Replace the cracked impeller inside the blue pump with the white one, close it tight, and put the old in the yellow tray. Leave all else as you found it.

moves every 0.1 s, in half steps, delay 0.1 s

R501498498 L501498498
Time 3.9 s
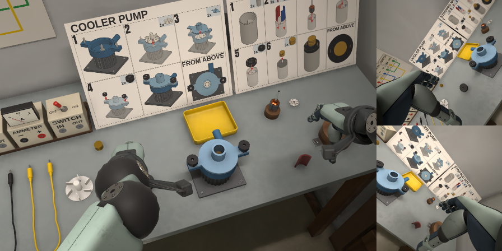C556 R562653348500600500482500598081t513490603i518589604m503590605r489590602e614594275 L470652326500600499518499402080t513510603i518411604m503411605r489410602e448597238

B504499500
B514497500
B527494500
B538492500
B544490500
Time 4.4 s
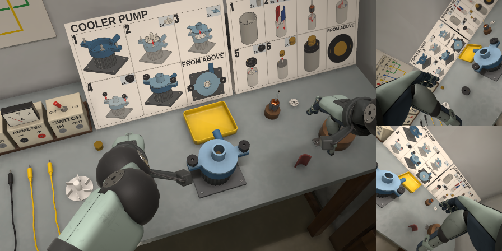C556 R562652354500600501482499598081t513490603i518589604m503590605r489590602e614594281 L470651332500600500518500402080t513510603i518411604m503411605r489410602e449597244

B547489500
B544490500
B535492500
B523495500
B511498500
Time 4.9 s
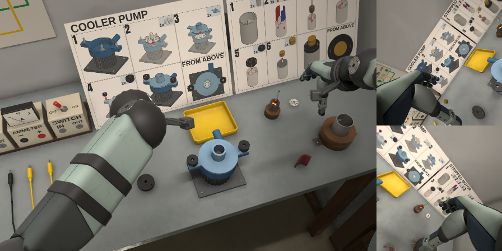C556 R563653378500600500482500598081t513490603i518589604m503590605r489590602e616594303 L471652356500600499518499402080t513510603i518411604m503411605r489410602e449597266

L500496489
hold
hold
hold
hold
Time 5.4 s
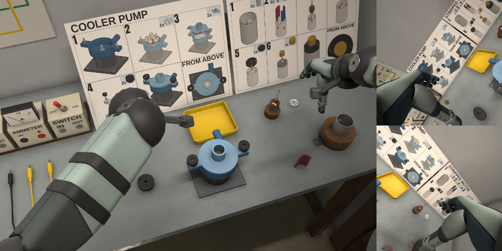C556 R563652378500600500482500598081t513490603i518589604m503590605r489590602e616594305 L471652356500600499518499402080t513510603i518411604m503411605r489410602e449597269

hold
hold
hold
R488506492500494500500t500503501i500497501m500497500r500497500 L512508496500516500500t500497501i500503501m500503500r500504500
R477516488500488500500t500507501i500493501m500493500r500493500 L522520497500532500500t500494501i500507501m500507500r500507500
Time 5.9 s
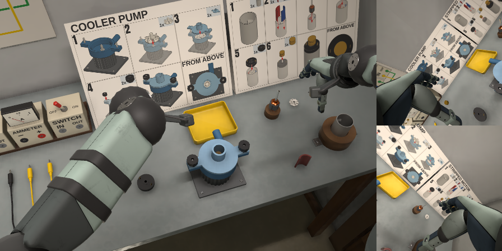C556 R563652378500600500482500598081t513490603i518589604m503590605r489590602e616594306 L471652356500600499517499401080t513510603i518411604m503411605r489410602e449597269

R465524484500484500500t500510501i500490501m500490500r500490500 L527526497500538500500t500490501i500510501m500510500r500510500
R460524480500484500500t500511500i500490500m500489500r500489500 L525526494500538500500t500489500i500510500m500511500r500510500
R455528476500480500500t500511500i500490500m500489500r500489500 L528524493500540500500t500489500i500510500m500511500r500511500
R454528475500478500500t500511500i500490500m500489500r500489500 L528524493500540500500t500489500i500510500m500511500r500511500
R451530476500476500500t500507500i500497500m500498500r500494500 L528524493500538500500t500493500i500503500m500502500r500506500
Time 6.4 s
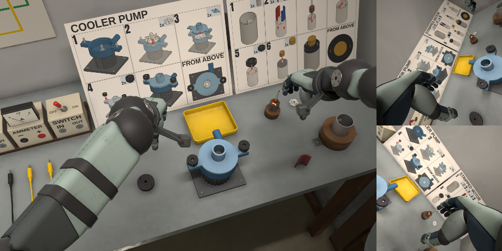C556 R553659374500600500467500594058t513504604i518574605m503575605r490575602e614595308 L478659355499600499483499402058t513496604i518426605m503425605r490425602e444601269

R449532476500476500500t501526496i500486499m500493499r500495500 L527524495500538500500t501474496i500514499m500507499r500506500
R450534474500476500500t500501500i500499500m500498500r500499500 L527524495501538498500t500499500i500501500m500502500r500501500
R452532475499478502500t500503500i500498500r500497500 L527524495501538498500t500497500i500502500r500503500
R452530475499478502500t500491501m500498500 L528524493500538500500t499509501m500502500
R454528475500478500500m500498500 L528524493502538501500t500504500m500502500
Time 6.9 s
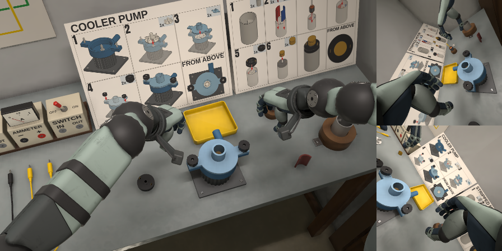C556 R539667368500600500448500585041t513515604i518567605m503569605r490569602e610597312 L485665354500600499450499413040t513485604i518433605m503431605r490431602e441605271

R459526479500480500500 L529522495502538501500
R464524481500482500500 L529524495500540500500
R471518486499486502500 L527524495500540500500
R475514487500488500500 L528524493500538500500
R481510489502490501500 L528522493500536500500
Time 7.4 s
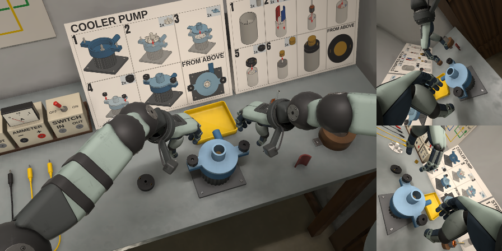C556 R529674364500600500435500576043t513512604i518567605m503567605r490567602e604599316 L491672353499600500423500436043t513488604i518433605m503433605r490433602e441608276

R486508491 L525520496500532500500e505514527
R494506494499496502500 L516512497500520500500
hold
hold
R503498497
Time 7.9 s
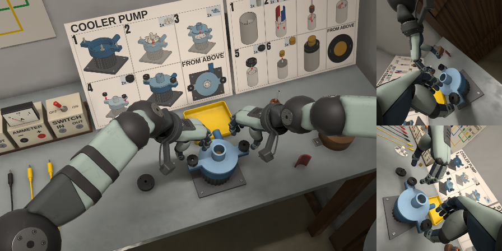C556 R526676362500600500432500573043t513512604i518567605m503567605r490567602e602600317 L495676353500600500412500452043t513488604i518433605m503433605r490433602e442610281

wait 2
R503498499 L501498498
R503498497 L501498496
hold
R503498497
hold
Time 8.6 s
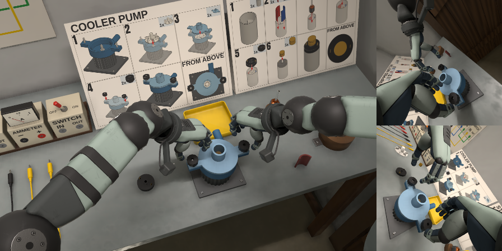C556 R527675362500600500432500573043t513512604i518567605m503567605r490567602e603600317 L495675352500600500412500452043t513488604i518433605m503433605r490433602e442610280

L503498499
R503506499t500503500i500496500m500497500r500496500 L503508499t500497500i500504500m500503500r500504500
R504520501t500505500i500495500m500495500r500495500 L503524499t500495500i500505500m500505500r500505500
R503532503i500495500r500495500e495520520 L502538501i500505500r500505500
R501536503t500504500i500494500m500495500r500495500e495522521 L502542501t500496500i500505500m500505500r500505500
R502530501t500504500i500494500m500495500r500495500e494518517 L502536501t500496500i500506500m500505500r500505500
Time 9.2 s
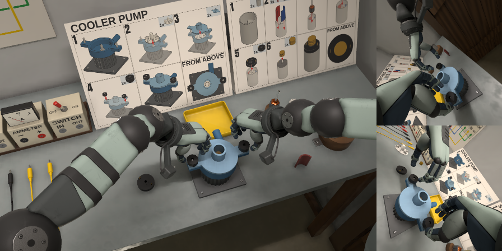C556 R527679363500600500432500573035t513515604i518563606m503563605r490563602e603602318 L496680353500600500413500452035t513485604i518437606m504437605r490437602e442612282

R503522499t500504500i500494500m500495500r500495500e494512511 L503526499501500498500t500496500i500506500m500505500r500505500
R501512496t500504500i500494500m500495500r500495500e495508507 L503514497t500496500i500506500m500505500r500505500
R501504496t500504500i500494500m500495500r500495500e496506505 L501506496500500500500t500496500i500506500m500505500r500505500
Rt499504500i500499500m500501500r500495500e499504504 Lt500496500i500501500m500505500r500505500
R503500497t499502500m500501500r500495500 Li500504499m500501500r500506500
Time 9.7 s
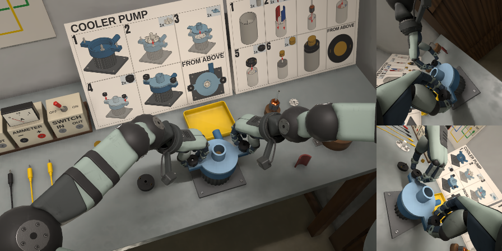C556 R527684363500600500432500573024t513520605i518556606m503557605r490556602e602604321 L496686353500600500412501452023t513480604i518444606m503443605r490444602e441615284

R503500497501496498500t500508498i500492498m500497499r500495500 L501500498500496500500t501488497i500509497m500503498r500504500
R503500499501488498500t501517495i499486496m500492498 L501500498500486500500t502479493i499514495m500506497
R501500498500464500500t502524491i499481494m500490497 L501500498500464500500t502476491i499515495m500507497
R503500497498430499500i499483494 L501500498500432500500t502476491i499516494m500508497
R503498497498408499500t502524491i499483494m501491497r500499500 L501500498500408500500t502477492r500502500
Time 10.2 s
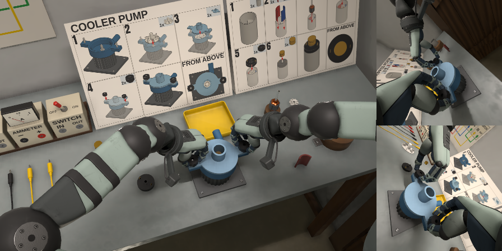C556 R527684363500600500424500565020t513523604i517555606m503556605r490549602e604605321 L496686353500600500419500442020t513477604i518445605m503444605r490450602e440614283

R503498499499400502500 L501498498500400500500i499517494m501509497
R502498501499420502500 L500498500500420500500r500501500e535472514
R500498500500458500500 L498498499502460501500
L499498497
hold
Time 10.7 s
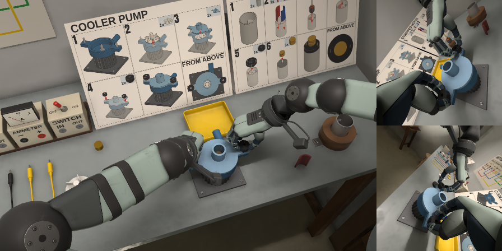C556 R528684363500600500400500502019t515523604i517555606m503556605r490549602e606611325 L496686353500600500473500404019t512477604i519445605m503444605r490451602e445608282

Rt498517495i500486496m500494498 L499500497500500500500
Rt498516495i500487496
Lt504477491
Rt499509498i500493498m501497499 L499498497t502488497i499508498m500505499
Rt500501500i499500500m501500500 Lt499500500i500501500m500501500
Rt501500500i499501500m500501500r500501500 Lt499501500i500499500m500499500r500499500
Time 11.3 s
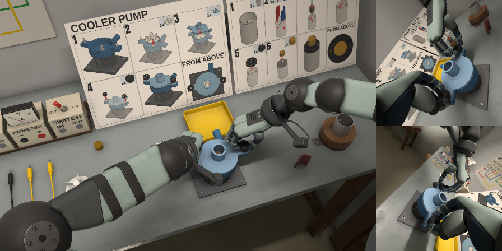C556 R527684363500600500400500502020t515522605i517554606m503555605r490548602e606611325 L496686353500600501474501403020t513477604i519445605m503444605r490451602e446608283

R501498498i499501500m500501500
R511498506t500500499i500501500m500501500r500502500 L494498504t500501500m500499500r500498500
R526500517i500501500m500502500r500502500 L485500518i500500499m500499500r500498500
R532502507t499495499i500504499m500505499r500506500 L498502518t500505500i500496500m500495500r500494500
R524504474t498495500i500502498m500506499r500510500 L533500503i499494500m500496500r500491500
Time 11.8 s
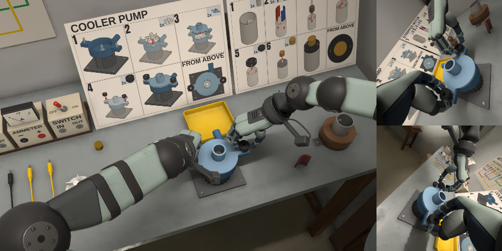C556 R529684364500600500400500501026t515521604i517561607m503559606r490550602e607611325 L494686354500600500474500403025t513481605i519443606m503442605r490449602e445609283

R514504443r500511500 L557498476i499496500r500490500
R507502426i501495498e525492490 L559496447
R492502451i501497500m502496500e502500501 L523496447500500500500t503497500i499500500
R468502506t499500500m501497500r502493499 L473496474t501498500
R459500556t499501500i500499501m500497500r501495499 L437500504
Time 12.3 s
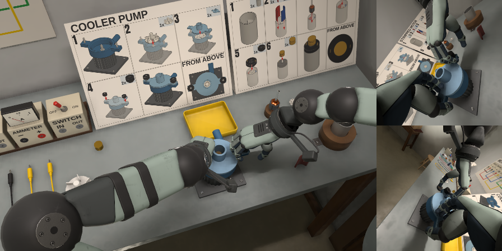C556 R530684355500600501400500502035t514516604i518562604m503565605r489566603e612609323 L503686348500600501474501404033t512484604i518439605m503438605r489435603e449605283

R472500575m500497500 L419504518r499509499
R502500556r500499500 L438504525m499506499r499511498
R535496516m500499500r500501500 L482502534m499508498r500503499
R547496476 L530498530i499506499m500502499r500499500
R534496451 L561496509i500501500
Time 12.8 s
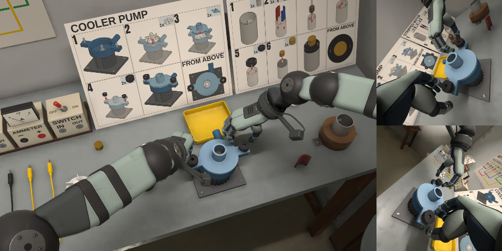C556 R528685367501600500400501502033t513517604i518562605m504562605r490561602e605612327 L491686354501600500474500404032t513483604i518437606m504439605r489440602e443609281

R514502435 L563498478e531488521
R505502425i500492499 L552496448m500499501e516488503
R491502452498500499500m501491499r500497500 L518498449t502497500
R467500510i500499500r501492499 L473496476
R459500558m500499500r500495500 L440500502r500505499
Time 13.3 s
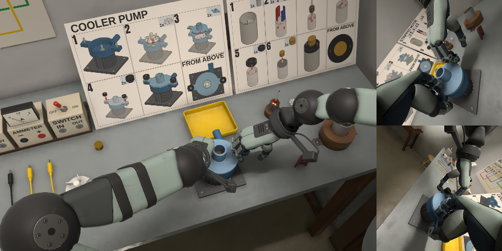C556 R530684355500600500400500502032t513517604i517561605m503562605r490565602e611609323 L502686348500600500474501404032t512483604i518438606m504438605r489433603e448606283

R471502577i500501500r500498500 L422502517r500511499
R502498556r500501500 L438504525m499506499r500511498
R535496516m500501500r500501500 L481502536m499508498r500503500
R547496476r500501500 L527498531i499507499m500502499r500499500
R532498450e541492487 L561496509i500502500
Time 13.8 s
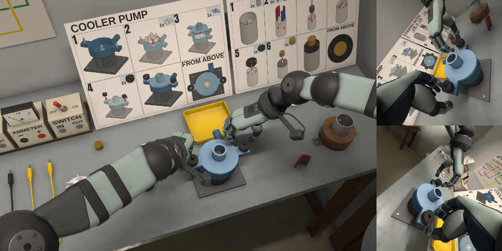C556 R528685367500600500400500502032t513517604i517562605m503561605r490562602e605612326 L491686354501600500474500404032t513483605i518437606m504439605r490440601e443609281

R512500434 L564498476
R504502423i501491499 L555498447i500499500
R491502452i500496500m501492499 L518498449
R469500510i500499500r501492499 L473496476
R458500559m500499500r501495499 L437500503e455526476
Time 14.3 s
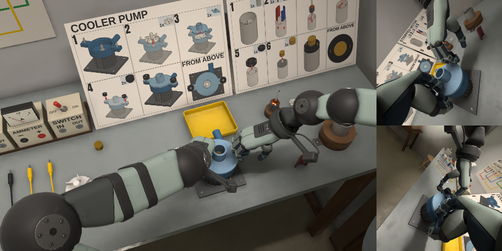C556 R530684354500600500400500502032t513517604i518561605m503562605r489565602e612609323 L503686348500600501474501404032t513483605i518439605m504439605r489434602e449605283

R472502575i500501500r500498500 L419502518r499510499e455530478
R502500554r500501500 L436504526r499511499e477522494
R535494516 L480504533m499507499r500503500
R545496475 L528498529i499506499m499502500r500499500
R532496450 L561496509i500502500
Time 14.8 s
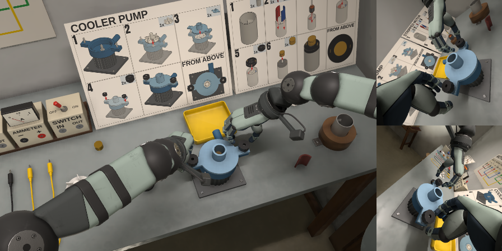C556 R528685367500600500400500502032t513517604i517561605m503561605r490562602e605612326 L491686354501600500474500404032t513483605i518437605m504438605r489440602e443610281

R514502435 L565498478m500499500
R505502425i501492499 L554498449i500499500
R491502452i500497500m501492498 L516498448
R467502510r502492500 L473496476
R458500559i500501500m500499500r501495500 L439500504
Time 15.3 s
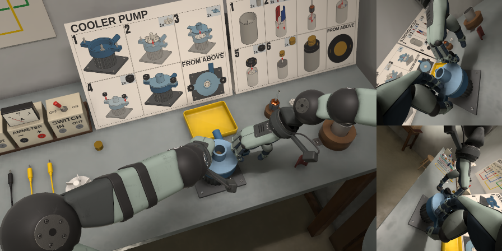C556 R530684354500600500400500502032t513517604i518561605m503562605r489565602e611608322 L502686348500600500474500404032t513483605i518439605m503438605r489434603e449606283

R471502577r500498500 L421502519r500510499
R502498554m500501500r500501500 L436502524m499505499r500511499
R535496514m500501500 L480502533i499505500m499507499r500503500e505512523
R547496476 L528498529i499506500m500502500r500499500e528502541
R532498450e541492487 L561498509i500502500r500498500
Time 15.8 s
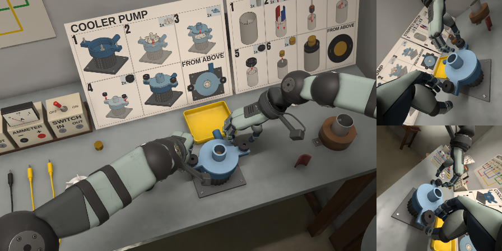C556 R528684367500600500400500502033t513517604i518562605m503561605r490562602e605612326 L491686354501600500474500404032t513483605i518437605m504438605r490440602e443610280

R514500435i500496500 L563498478
R503502425i500492500 L554498449i500499500
R491502452m502491499 L518496449
R467500510i500499500r501492499 L473496476
R458500559m500499500 L437500503
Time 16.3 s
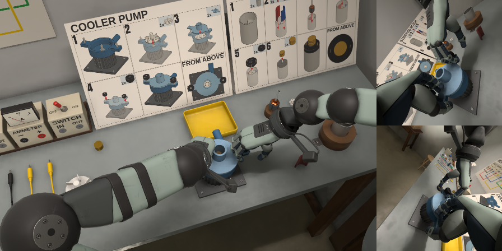C556 R530684354500600500400500502032t513517604i518561605m503562605r490565603e612609322 L503685348500600500474500404032t513483605i518439605m504439605r489434603e448606283

R471502577i500501500 L419504518r499510499
R502500554r499500500 L436504524r499511499
R533496514r500501500 L480502533m499507499r500503500
R547496476r500501500 L530498530i499506500m499502500r500499500
R534496451 L562496509i500502500
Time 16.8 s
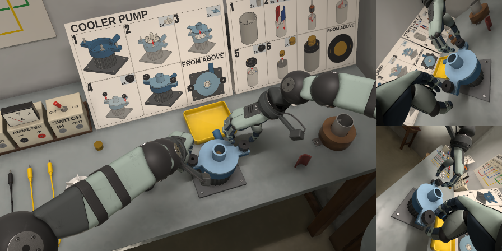C556 R528684367500600500400500502032t513517604i518562605m503561605r489561602e605612326 L491686354501600500474500404032t513483605i518437606m504438605r489440602e443610280

R514500435 L565498478m500499500
R504502423i501491499e521490488 L552498448
R489502452m502491498 L516498448
R469500510i500499500m501496499r501492499 L473496476e469514479
R458500559m500499500 L439500504e455528478
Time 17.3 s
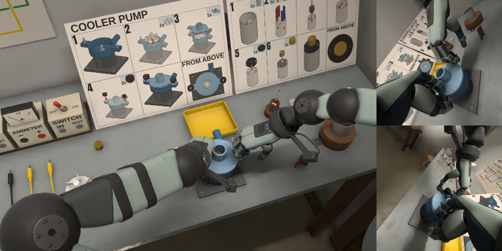C556 R530684354500600500400500502032t513517604i518561605m503562605r489565602e612609323 L502685348500600500474500404032t513483605i518439606m503438605r489433603e449606283

R472502575r500498500 L422502517r500510499
R488500557m500501500r500501500 L430504512m499506499r500511498
R497496527m500501500 L460504501m499508499r500503500
R499496502 L487500495i499508499m500502500r500499500
Li499506499
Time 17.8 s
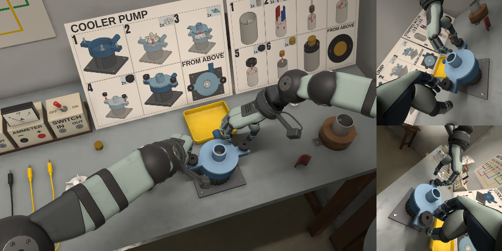C556 R525684369500600500400500502032t513517604i518561605m504561605r489562602e602613327 L489686351501600500474500404033t513483605i518435606m504438605r490440602e440611278

Lm500499500
hold
R505500498 L503500503
R529498491 L516498520i501502500
R552498480 L534496535i501501500
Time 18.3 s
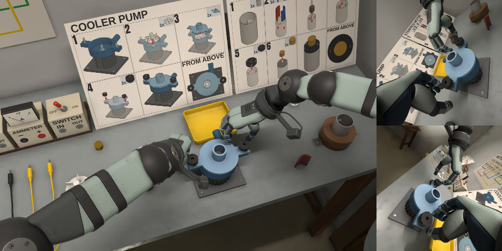C556 R525684368500600500400500502032t513517604i518561605m504562605r489562602e602613327 L489686351500600500474500403030t513483605i517440605m503439605r490438602e440611278

R545498463 L554498521i501499500
R522500442 L564498493i500497500
R505500425i501490499 L559496459
R501502430i500490499m501492499 L541496442t504494500
R482502479i500498500m501491499r502494500 L497496459t501498500
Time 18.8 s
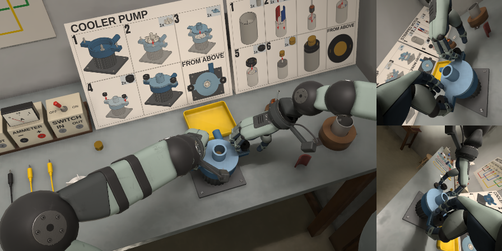C556 R531683359499600501400499502036t513517604i518563605m503568606r488568602e611609323 L500686353500600500474500404033t512485605i518439605m503438605r490438602e449607285

R461500537m500498500r501492500 L455498490
R462502573i500502500 L427502515r500506499
R483502573r500498500 L423504522r499511499
R519498536i500501500m500501500r500501500 L456504529m499507499e489520507
R545496492 L503502535i499506500r500501500
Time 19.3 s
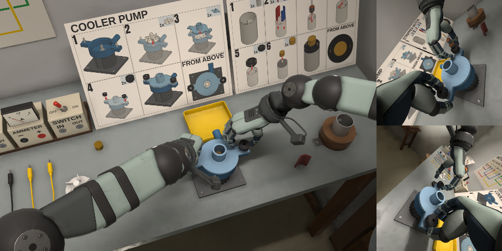C556 R526684367500600499400500502032t513516604i518561605m503561605r490561602e603612326 L493685351501600500473501404036t513483605i519433605m504435606r490437602e442609279

R542494459 L548496519
R522498442e534490487 L568496494
R508502429i501492499 L560498462
R500502432i500492499m502492499 L539496444
R482502479i500498500m501492498r501493499 L495496460
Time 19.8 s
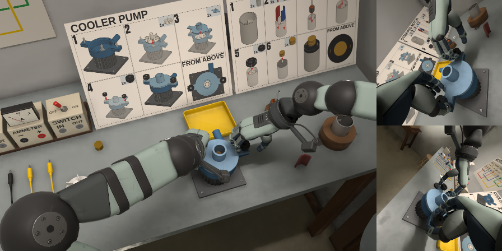C556 R531683359499600501400499502036t513517604i518563605m503568606r488568603e612609323 L501686353500600500474500404033t512484605i518439605m504439605r490439602e449607285

R460500537m500498499r501491499 L453498490
R462500572r500497499 L427502515
R484502571i500501500m500501501 L424504522r499511499
R520498534r500501500 L458504530r499507499
R544496494 L505500534r499501500
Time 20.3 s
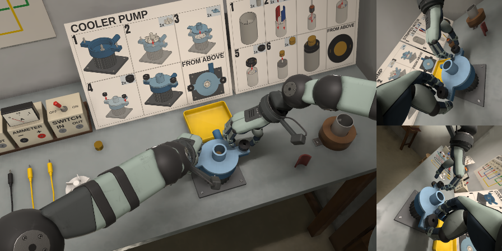C556 R526684367500600499400500502032t513516604i518561605m503561605r490561602e604612326 L493685351501600500473500404035t513483605i518434606m504436606r490437602e442609279

R544496460 L548496519e536496542
R522498442 L566498493
R506502428i501491499 L558498463r500499500
R499502432i500491499m501491498 L536498445
R481504476i500498500m501491498 L495496460
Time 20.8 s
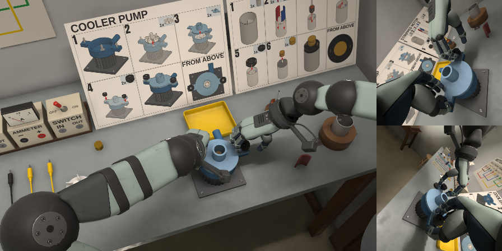C556 R531683359499600501400499502036t513517604i518563605m503568607r488567602e611608322 L501685353500600500474500404032t513484605i518439606m504439605r489438602e448607285

R461502537m500498499r501492499 L455498490
R463502574r500498500 L427502515r500504500
R485502573i500501500 L424506524r499509499
R519498536e507516511 L460506530
R545496492 L510502533m499503499r500501500
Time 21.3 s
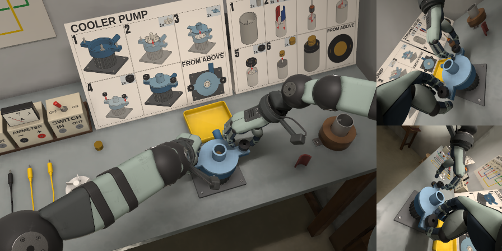C556 R526684367500600499400500502032t513516604i518561605m504561605r489561602e603611326 L493685351501600500473501404035t513483605i518434606m504436606r489437602e442609279

R544496460 L550496520
R525498441 L566496493m500499500e536490532
R506500428i501491499 L558498461r500499500
R499502430i500490499 L537498443
R481504476i500497500m501491499 L493496459
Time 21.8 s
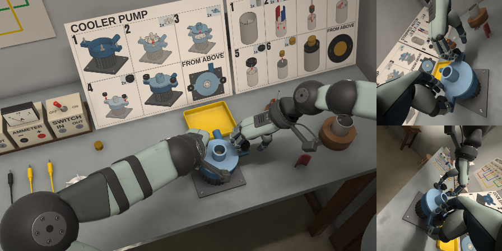C556 R531683359499600501400499502036t513517604i518563605m503568606r488567603e612609323 L501685353500600500474500404033t513484605i518439606m503438605r489438602e448607285

R462502535i500500501m500498500r502492499 L454498492
R464502572r501497500 L429504515r500505499
R485502573i500501500m500501500r500499500 L426506523m500501500r499509499
R519498536r500501500 L462504529m499507499
R544496494 L509502535r500501500
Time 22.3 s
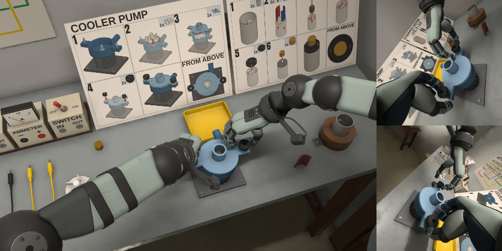C556 R526684367500600499400500502033t513516604i518561606m503561605r490561602e604612326 L493685351501600500473501404036t513483605i518433606m504436606r489438602e442610279

R544496460 L550496520r500499500
R523500440 L566496493
R506502428i501491499e524490487 L558498461e521488512
R500504434i500493499m501493499 L538498446e506492496
R481504483i500499500m500494499 L494498462
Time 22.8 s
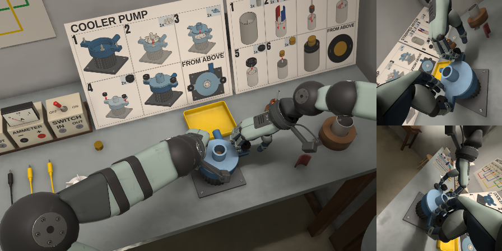C556 R531683358499600501400499502035t513517604i518562605m503566606r489567602e611609323 L501685352500600500474500404033t512484605i518439606m503439605r489438602e448607285

R460500541m500499500r500495500 L454498492
R462500572r500498500 L426502512r500506499
R480500569r499500500 L421504519r499510499
R502498537r500501500 L438506527m497500500r499511499
R508500503501502498500 L468506531499494502500m494506499
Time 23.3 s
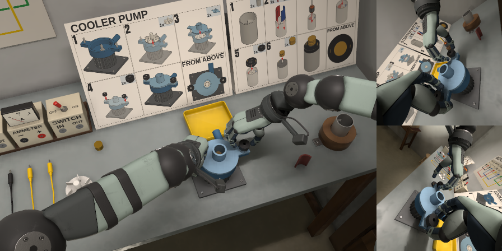C556 R528683366500600500400500503032t513517604i518561605m503561605r490561602e604612326 L497684349501600500470501405034t513483605i518439605m509433606r490433602e442610280

R510500476503516499500 L512502513500512500500r500501500
R512496466502536501500 L535496495501534503500r500498500
R509496474502568501500 L529496489499566502500
R504498489500588500500 L512498496499588502500
R498500499502564501500 L497500501501564498500
